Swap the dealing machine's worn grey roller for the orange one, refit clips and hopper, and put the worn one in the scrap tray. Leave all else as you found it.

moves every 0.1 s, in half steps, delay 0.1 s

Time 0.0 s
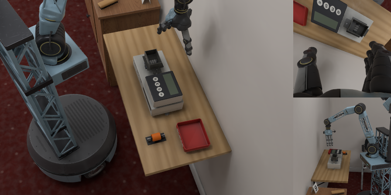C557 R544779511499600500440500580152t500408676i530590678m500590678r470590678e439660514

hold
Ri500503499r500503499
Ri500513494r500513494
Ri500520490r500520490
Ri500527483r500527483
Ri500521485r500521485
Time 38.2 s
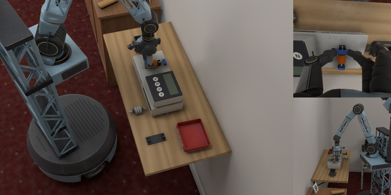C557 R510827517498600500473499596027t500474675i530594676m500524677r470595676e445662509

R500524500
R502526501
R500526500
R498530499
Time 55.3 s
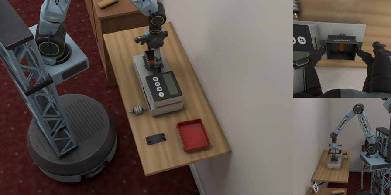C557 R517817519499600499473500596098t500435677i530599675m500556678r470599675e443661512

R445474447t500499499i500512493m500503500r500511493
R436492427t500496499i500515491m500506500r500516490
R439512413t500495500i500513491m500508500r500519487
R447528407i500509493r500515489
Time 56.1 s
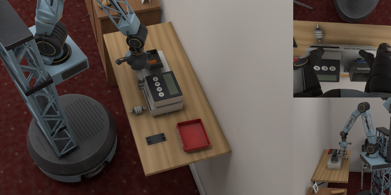C557 R496822486499600501472499596109t500431676i530614666m500564678r470623658e431657503

R498550403r500501499
R505546408
R510538423i500505496
R513528438i500505496
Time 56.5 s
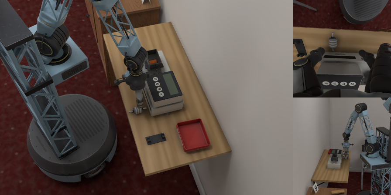C557 R496832465499600501472499596108t500433676i530616665m500564678r470624657e442662492

R512520462i500505496
R508514479i500505496
R505506491i500505495
hold
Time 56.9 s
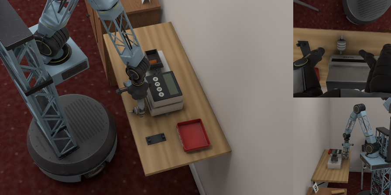C557 R498836458499600500472499596108t500433676i530621660m500564678r470624657e448666486

Ri500504496
hold
hold
R500512500t500503500i500504496m500496500
R502526501t500507500m500493500
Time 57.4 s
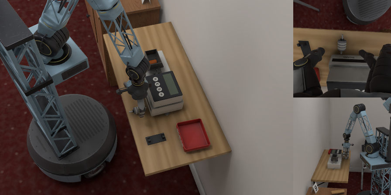C557 R498837458500600500472500596107t500433676i530621660m500564678r470624657e449666485

R502536501t500510500m500490500
R502536501t500510500m500489500
R500534500t500508500m500489500
R501532498t500506500m500489500
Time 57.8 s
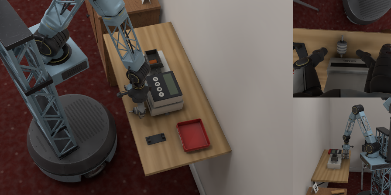C557 R498844458499600500472500596087t500443676i530620661m500553678r470624657e454669483

R500530500t500506500m500489500
R500526500t500507500m500488500
R500518500t500509500m500488500
R500510500t500510500m500488500
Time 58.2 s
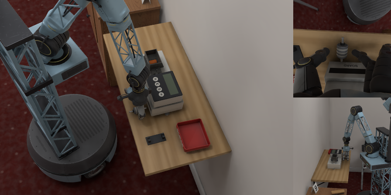C557 R499850458499600500472500596066t500450676i530620661m500539678r470624657e459673480

Rt500511500m500488500
R500502500t500512500m500489500
Rt500512500m500495500
Rt500512500m500501500
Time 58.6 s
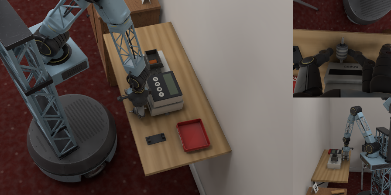C557 R499851458499600500472500596040t500462676i530620661m500526678r470624657e461674479

Rt500505500m500499500
Rt500503498i500503497m500489497r500498502
R500496500t500512495i500500499m500474491r500493506
R500488500t500522491i500497503m500464484
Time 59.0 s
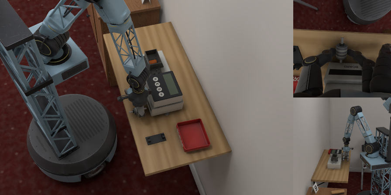C557 R499851458500600500472500596031t500468676i530619662m500523678r470624658e461674479

R500474500t500524491i500495504r500492506
R499462497i500495504m500467485r500492506
R502444490i500494504r500492506e457470524
R503430480500502500500r500492505e448466525
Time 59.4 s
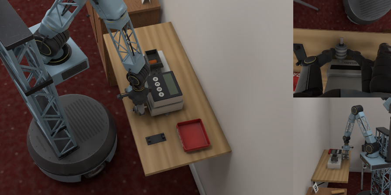C557 R499845457500600500472500596029t500469675i530613667m500521677r470613666e456671481

R511418466i500497502r500492505e442468519
R517416451500502500500r500492505e447474510
R526422437500502500500r500492505e463484501
R537432431500502500500
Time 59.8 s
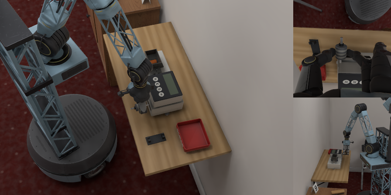C557 R501828449500600500474500596029t500469675i530605672m500521677r470604672e445664485

R550448425500502500500
R561464425500502500500
R572484429500502500500
R580498434498504499500
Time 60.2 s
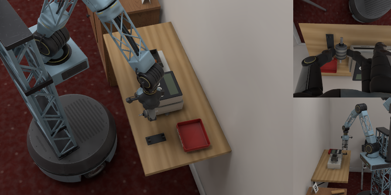C557 R513817432500600501475499597029t500469675i530605672m500521677r470599675e444665481

R587512445
R590522455498502499500
R594532467
R596538479499502497500
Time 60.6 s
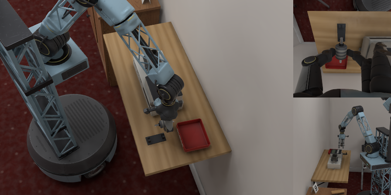C557 R531821421499600500477499597029t500469675i530605672m500521677r470599675e458674473

R595542491
R594544499498502499500
R591544509
R584542515499502497500e561554504
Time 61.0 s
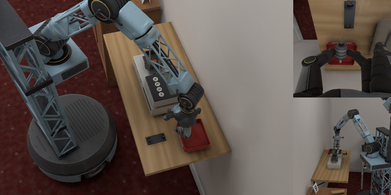C557 R552830419499600500479499598029t500469675i530605672m500521677r470599675e473687468

R568534519
R552528520
R532520516
R516512508
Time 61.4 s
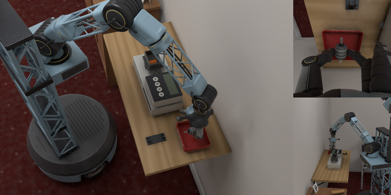C557 R566838422499600500479500598029t500469675i530606672m500521677r470599675e484698469

R505504504
R501500503
hold
hold
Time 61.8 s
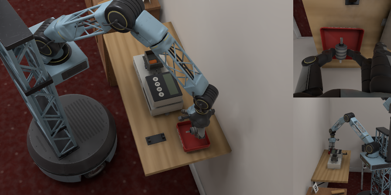C557 R567839423500600500479500598029t500469675i530606672m500521677r470599675e486699469

hold
R500506500
R499516502500498500500
R497530501
R497540503500498500500
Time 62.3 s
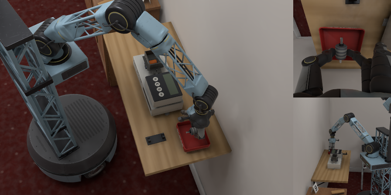C557 R567841423500600500478500598029t500469675i530606672m500521677r470599675e486700469

R497542503500496500500
R497536501
R498524499
R498516499
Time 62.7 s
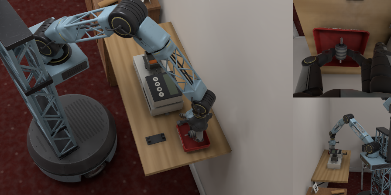C557 R566850423500600500477500597029t500469675i530606672m500521677r470599675e489704467

hold
R500500500
hold
hold
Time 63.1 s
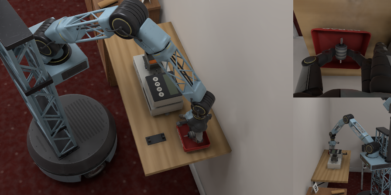C557 R566851423500600500477500597029t500469675i530606672m500521677r470599675e489705467

R500502500t500512497i500501499m500482494
R500504500t500499500i500501500m500499500
Ri500501500m500501500
hold
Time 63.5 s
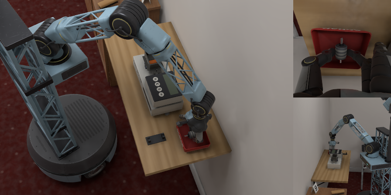C557 R566851423500600500477500597031t500468675i530605672m500523678r470599675e490705467

Rt500499500
Rm500500499
R500500500t500495500i500502499m500504500r500502499
R500494500t500489500i500508494m500513500r500513492
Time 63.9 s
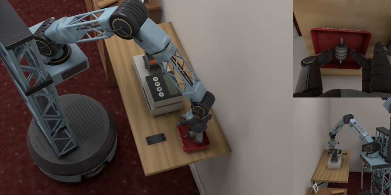C557 R566852424500600500477500597034t500467675i530605672m500524677r470599675e490706466

R500484500t500487500i500515489m500517500r500514491
R497474501t500487500m500515500r500514491
R497460501t500489500i500510492m500512500r500513490
R496444500t500493501i500506494r500511491
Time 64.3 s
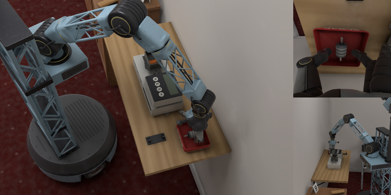C557 R566848424500600500477500597064t500454675i530619662m500541678r470615665e488704467

R490426498t500497501i500505496
R484414496t500500501r500504496e466454517
R475408493t500502500i500503497e459450519
R465408491i500504496
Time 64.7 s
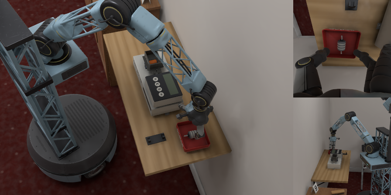C557 R564831423501600500477500597074t500449676i530621660m500546678r470623658e482695470

R456416487i500505496
R452428486i500503497
R457444488i500503497
R463458490
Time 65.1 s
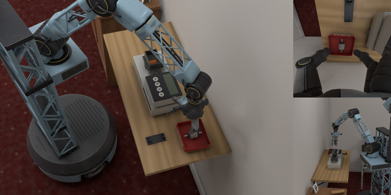C557 R555814420501600500477500597073t500451676i530623658m500547678r470624657e471684472

R475474493
R485486494
R494494498
hold
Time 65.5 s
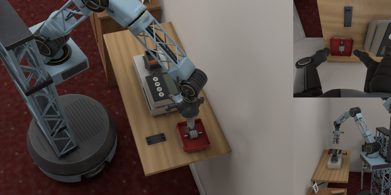C557 R550809419500600500477500597073t500451676i530624657m500547678r470624657e465679473

hold
hold
hold
hold
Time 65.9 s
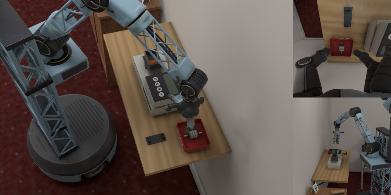C557 R550809419500600500477500597073t500451676i530624657m500547678r470624657e465679473

hold
hold
hold
hold
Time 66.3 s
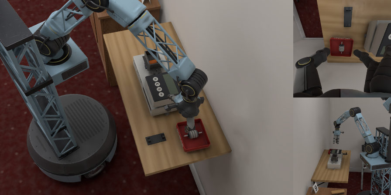C557 R550809419500600500477500597073t500451676i530624657m500547678r470624657e465679473

hold
hold
hold
hold
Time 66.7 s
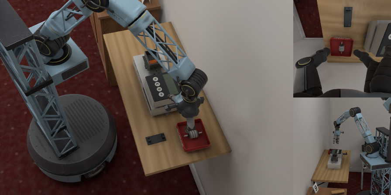C557 R550809419500600500477500597073t500451676i530624657m500547678r470624657e465679473

done
